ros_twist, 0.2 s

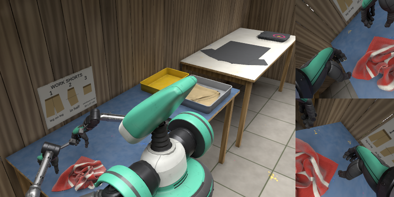R 619 -40 121, 0 0 -100, 95 30 0, 47, tips 15 16 125, 21 78 125, 4 78 125, -13 79 121, -27 80 110. L 580 156 124, 1 0 -100, -98 20 -1, 47, tips 15 -16 124, 21 -78 126, 4 -78 125, -12 -78 122, -28 -80 109. Base. Camera -384 582 1035, 56 -66 -50, -77 -63 -3

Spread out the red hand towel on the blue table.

right_twist: {linear: {x: -0.003, y: -0.002, z: -0.060}, angular: {x: 0.00, y: 0.00, z: 0.00}}
right_gripper: {position: 0.047}
right_thumb: {thumb_x: 0.000, thumb_y: 0.000, thumb_z: 0.000}
right_index: {index_x: 0.000, index_y: 0.000, index_z: 0.000}
right_middle: {middle_x: 0.000, middle_y: 0.000, middle_z: 0.000}
right_ring: {ring_x: 0.000, ring_y: 0.000, ring_z: 0.000}
right_little: {little_x: 0.000, little_y: 0.000, little_z: 0.000}
left_twist: {linear: {x: -0.002, y: 0.005, z: -0.060}, angular: {x: 0.00, y: 0.00, z: 0.00}}
left_gripper: {position: 0.047}
left_thumb: {thumb_x: 0.000, thumb_y: 0.000, thumb_z: 0.000}
left_index: {index_x: 0.000, index_y: 0.000, index_z: 0.000}
left_middle: {middle_x: 0.000, middle_y: 0.000, middle_z: 0.000}
left_ring: {ring_x: 0.000, ring_y: 0.000, ring_z: 0.000}
left_little: {little_x: 0.000, little_y: 0.000, little_z: 0.000}
cmd_vel: {linear: {x: 0.000, y: 0.000}, angular: {z: 0.00}}
